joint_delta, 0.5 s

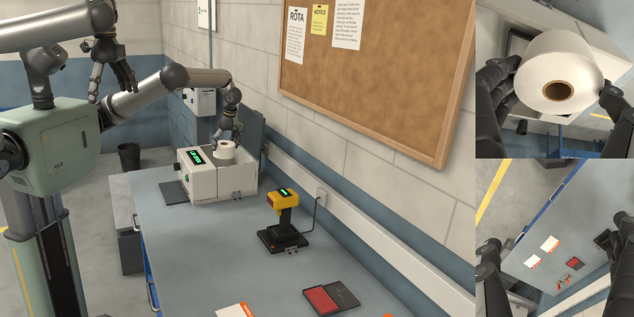R joints 159 11 -124 80 75 115 -144, 361 -13 617, 0 0 -100, 0 100 0, 126, tips 0 -75 145, 23 74 147, 0 74 147, -23 74 147. L joints 120 1 104 90 69 40 -122, 430 571 265, -18 6 -98, -45 -89 3, 92, tips 0 59 145, 23 -44 147, 0 -50 146, -23 -47 146. Torso joints 808. Camera 1097 -806 858, -37 84 -40, 91 41 1

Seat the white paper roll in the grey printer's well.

R500502500500497501497500 L456624435447496415251486t500467499i500516498m500519499r500520498
